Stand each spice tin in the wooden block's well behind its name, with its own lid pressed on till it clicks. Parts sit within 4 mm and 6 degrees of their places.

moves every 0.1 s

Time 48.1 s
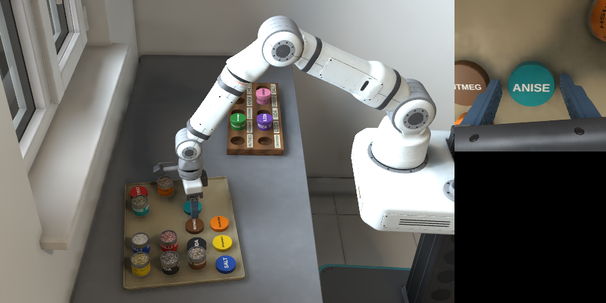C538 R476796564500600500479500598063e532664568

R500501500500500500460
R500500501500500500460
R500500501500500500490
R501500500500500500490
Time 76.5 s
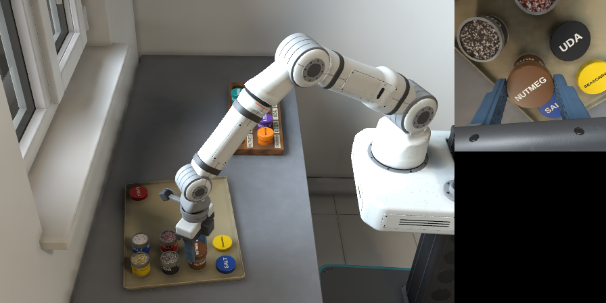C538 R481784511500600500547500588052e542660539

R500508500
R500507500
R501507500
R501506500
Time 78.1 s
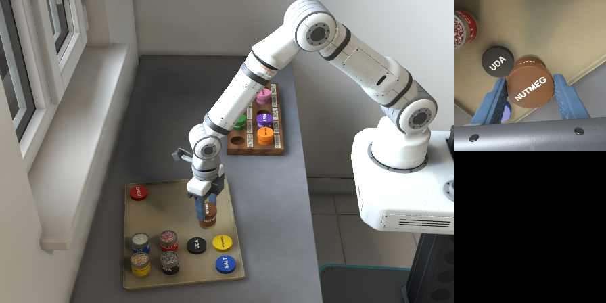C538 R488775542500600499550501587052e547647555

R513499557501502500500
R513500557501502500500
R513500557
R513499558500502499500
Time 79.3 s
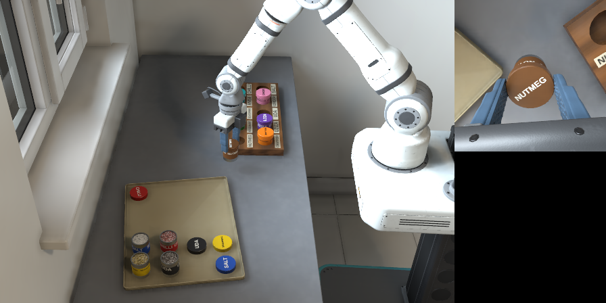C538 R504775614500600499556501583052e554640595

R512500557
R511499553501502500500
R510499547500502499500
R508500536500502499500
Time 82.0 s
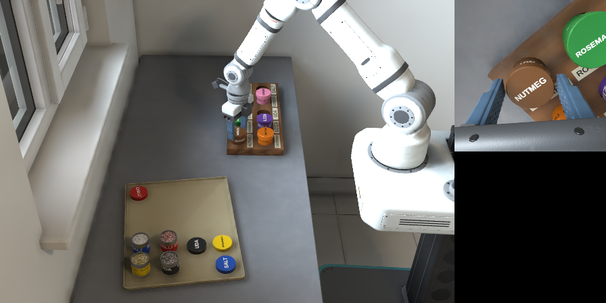C538 R509785641500600500560500580063e554649614

hold
hold
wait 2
R500487500
R500475499
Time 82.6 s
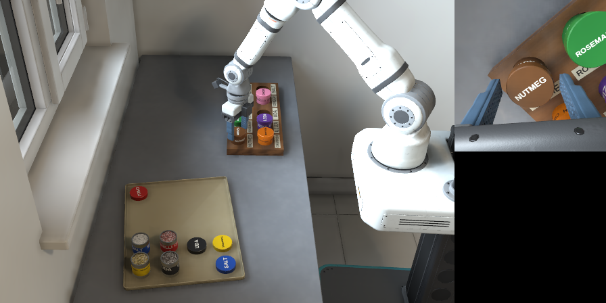C538 R509783641500600500560500580066e555648613

R500472490500499500500
R498478478500498500500
R496488462500497500500
R495496449500496500500
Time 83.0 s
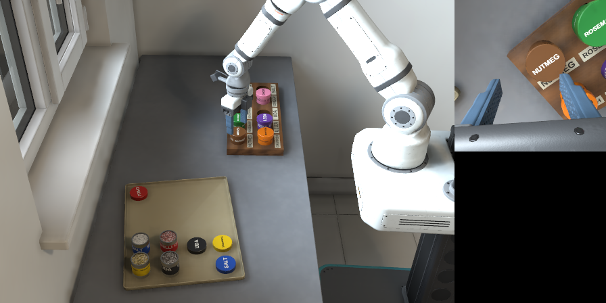C538 R509774634500600500558500581066e558641606

R495500443500495500500
R494500442500495500500
R494499442499495500500
R494499441499495500500
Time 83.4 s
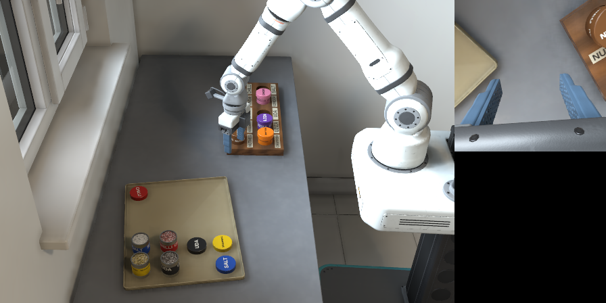C538 R506774608500600500552500586066e556638593

R494500441500495500500
R494500442500495500500
R494500442499495500500
R494500442499495500500
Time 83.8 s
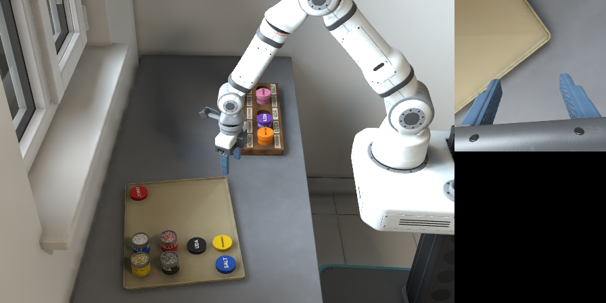C538 R503774583500600501545499589066e554638579

R494500442499495500500
R494500441499495500500
R494502442499496500500
R494504442500496500500
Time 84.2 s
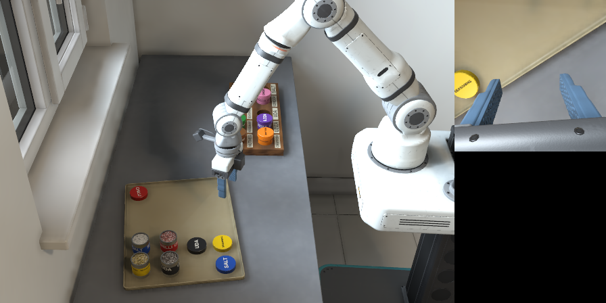C538 R501774561500600500540500592066e553639565

R494509443500495500500
R494514445499495500500
R495523452499495500500
R496529462499495501500
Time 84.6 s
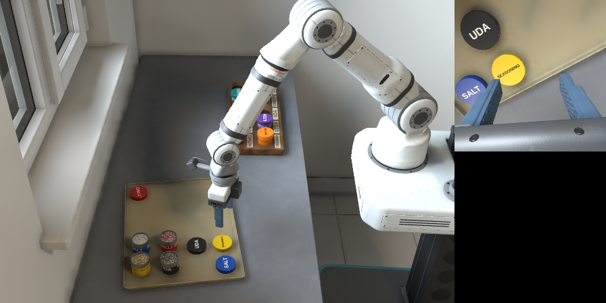C538 R498780536501600500533499594066e549646552

R498528477499496501500
R499522490499497500500
R499513497
R500507499500499500500
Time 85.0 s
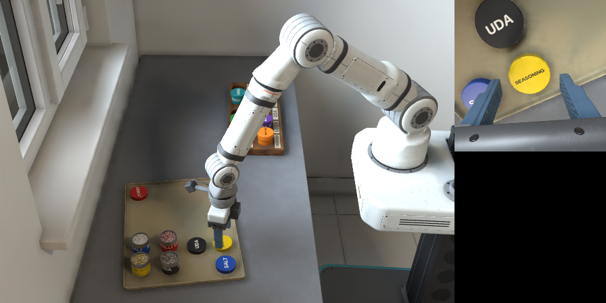C538 R498789529500600500528500596066e544653547

R500502500
hold
R500500501
hold
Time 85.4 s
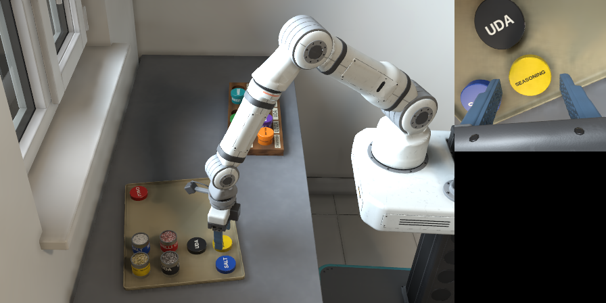C538 R498790529500600500528500596066e544653546

R500501500
R500507500
R499513500
R499514501
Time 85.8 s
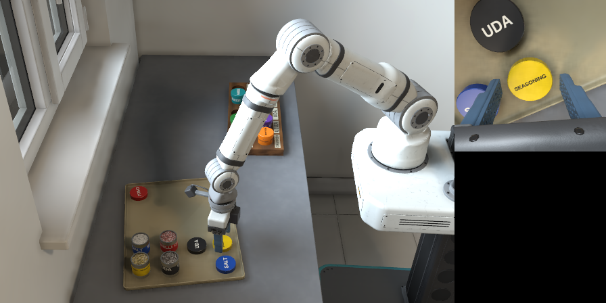C538 R497794529500600500528500596066e543655546

R499510500500500500460
R500506500500500500460
R500502500500500500460
hold
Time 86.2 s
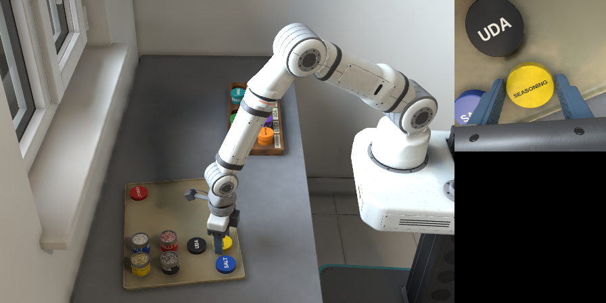C538 R497796529500600500528500596057e541658545

R501500500500500500460
R501500500500500500490
R500500500500500500490
R500500500500500500490
hold
hold
R500500500
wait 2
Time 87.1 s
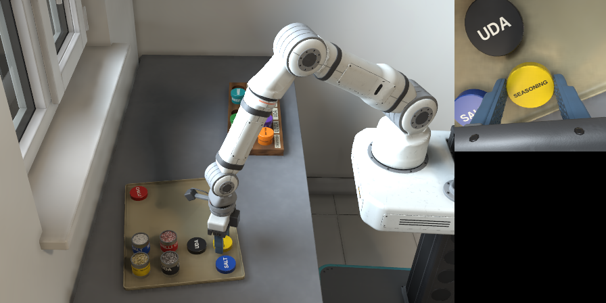C538 R497796529500600500528500596052e541657545

R498488499
R493475497
R482465492
R470465487
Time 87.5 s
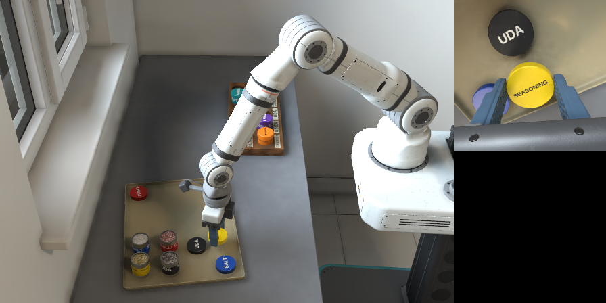C538 R492786527500600500528500596052e544653546

R458471482500500500500
R452479479
R449487477
R447492476
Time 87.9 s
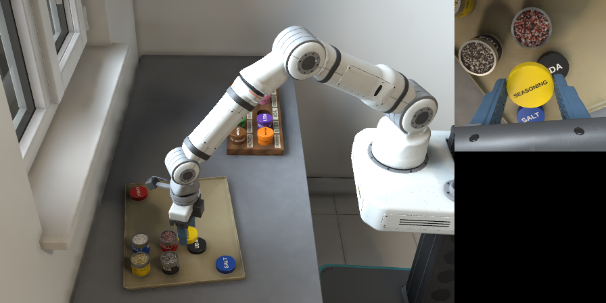C538 R472777518501600500528500596052e541659544

R446497476
R447499476
R452500478
R459500482
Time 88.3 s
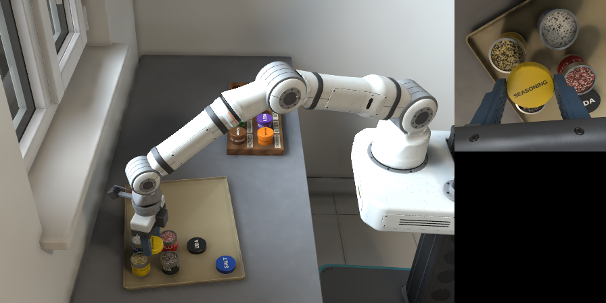C538 R451777509501600500528500596052e532679540

R471500487
R481500492
R490499495500500501500
R496500498
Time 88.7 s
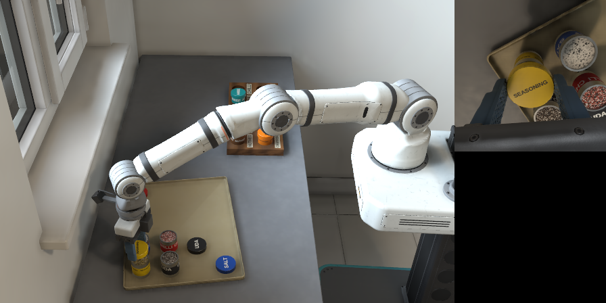C538 R444777506500600500528500596052e528693539

hold
R500500500
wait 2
R502504500
R503508499
